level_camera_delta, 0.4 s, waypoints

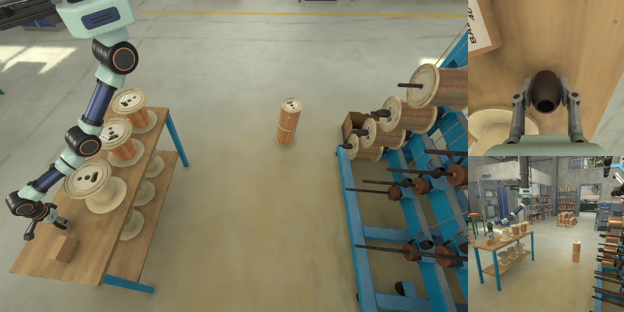R -815 992 335, 0 100 0, -99 0 12, 43. Base. Camera 1020, -4 82 56, 100 5 0

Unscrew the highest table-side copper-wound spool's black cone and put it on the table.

R500503499500500500490 B500500500
